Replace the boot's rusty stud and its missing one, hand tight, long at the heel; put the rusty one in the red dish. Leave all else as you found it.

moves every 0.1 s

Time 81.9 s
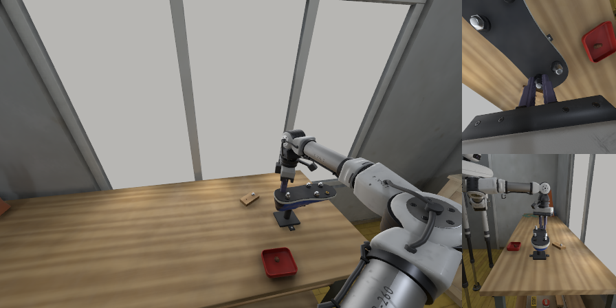C529 R555615383500600500464500407015e577556295

R500501500500548499514
R500501500500528500510
hold
hold
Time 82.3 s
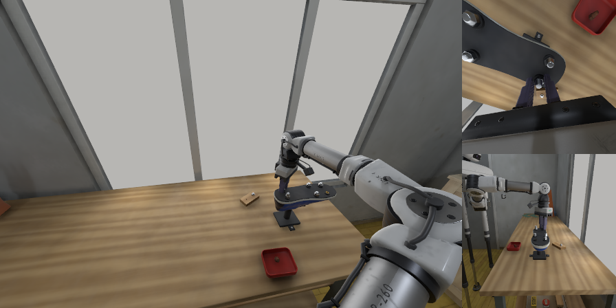C529 R555615383500600500434500425022e577553295

hold
hold
R500499500500491500500
R500500500500471500500
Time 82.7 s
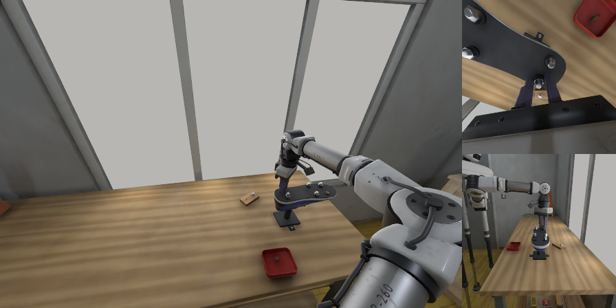C529 R555615383500600500442500419025e577553295

R501500500500453500500
R501500500500445500500
R500500500499443500500
R500500500499443500500
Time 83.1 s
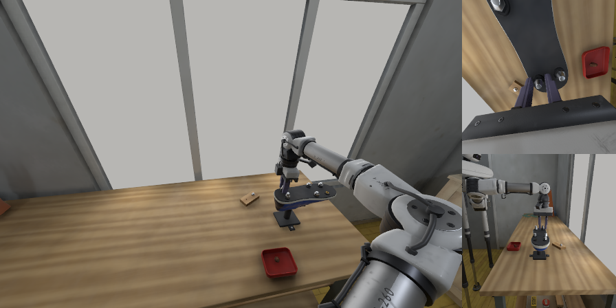C529 R556615382500600500515500401025e578557295

R499500500500444500500
R500500500500444500500
R500500500500443500500
R500500501499443500500
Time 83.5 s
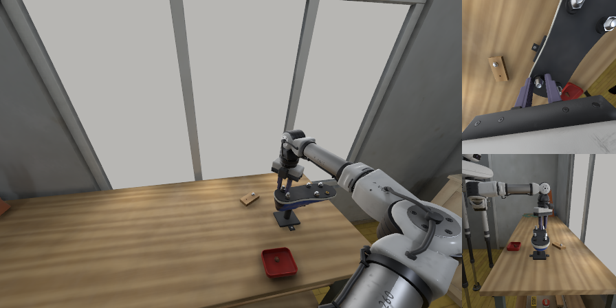C529 R556615383500600500582500443025e579560296

R500500500499444500500
R500500500500444500500
R500500500500443500500
R500500500499443500500
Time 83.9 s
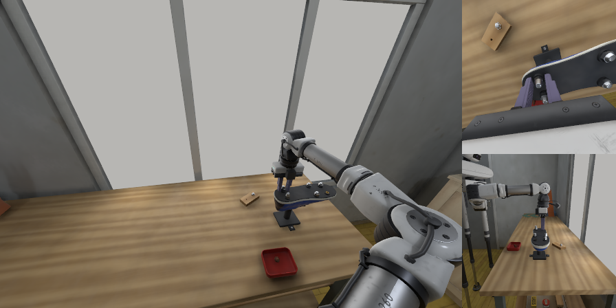C529 R556615382501600500598499519025e580563296

R499500500499444500500
R500500500500444501500
R500500500500443501500
R500500500499443500500
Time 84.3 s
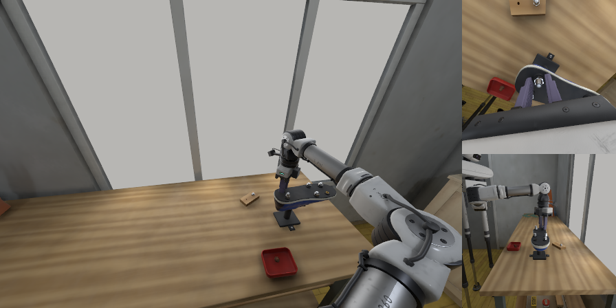C529 R555615382500600500554500584025e580566296

R500500500499443500500
R500500500500444500500
R500500500500444500500
R500500500499444500500
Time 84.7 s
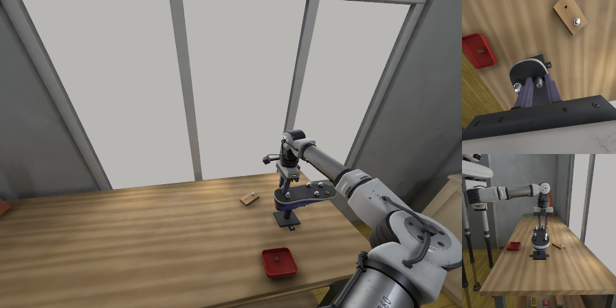C529 R555615382500600500477500597025e580568297

R500500500499443500500
R500500500500443500500
R500500500500444500500
R500500500499444500500
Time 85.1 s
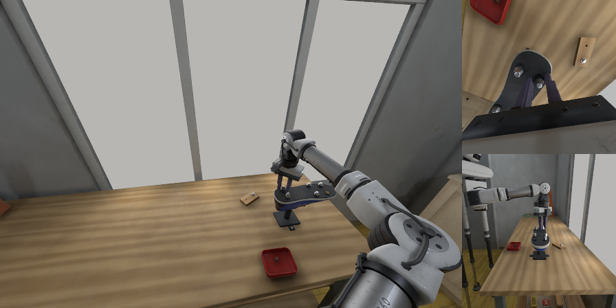C529 R556615382500600500414500551025e580570297

R500500500499452500500
R500500500500472500500
hold
R500499500500499500500
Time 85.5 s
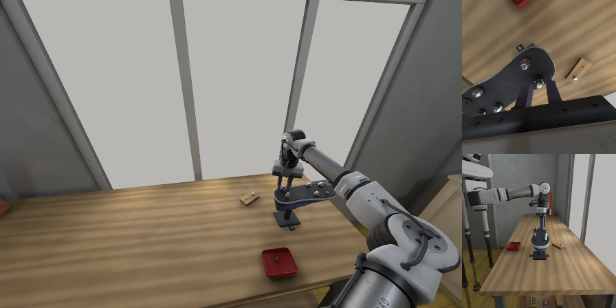C529 R555615382500600500402500518025e581571297

hold
R500500500500500500475
hold
hold
hold
